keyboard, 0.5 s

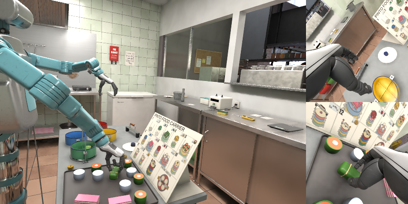R -150 462 789, 0 100 0, 100 0 -9, 17, tips 15 24 124, 16 69 125, 6 43 71. L -301 162 1218, 0 100 0, -99 0 -16, 81, tips 15 1 124, 21 -95 125, 4 -95 126. Base. Camera 1279, 1 16 99, 100 -6 0

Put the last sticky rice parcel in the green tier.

R> a8 r43 w10 q1 j1 x15 index 0 -2 0 middle 0 0 -4
